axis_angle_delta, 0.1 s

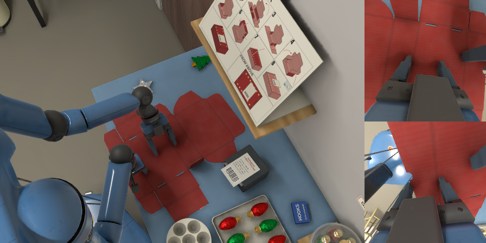R 322 -28 14, 5 -1 -100, 97 -23 5, 71. L 477 -23 21, -14 -56 -82, -97 24 0, 69. Base. Camera 149 -521 1479, 28 32 -90, 71 -70 -3

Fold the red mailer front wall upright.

right position: 0.7 0.0 1.1; rotation: -0.21 -0.98 -0.02 3.5; gripper: 7.0
left position: -0.6 0.0 -1.3; rotation: 0.96 0.20 -0.20 0.5; gripper: 7.0
base: 0.0 0.0 0.0
